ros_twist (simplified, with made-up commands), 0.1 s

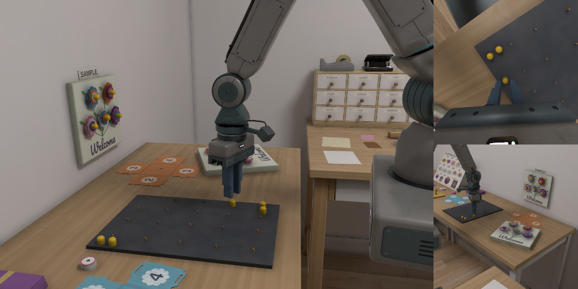R 456 107 847, 1 -1 -100, 25 97 0, 19. Base. Camera 199 814 1175, 37 -89 -28, -93 -38 -2

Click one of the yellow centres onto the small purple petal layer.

twist: {linear: {x: -0.005, y: -0.007, z: -0.021}, angular: {x: 0.00, y: 0.00, z: 0.00}}
gripper: {position: 0.019}
cmd_vel: {linear: {x: 0.000, y: 0.000}, angular: {z: 0.00}}
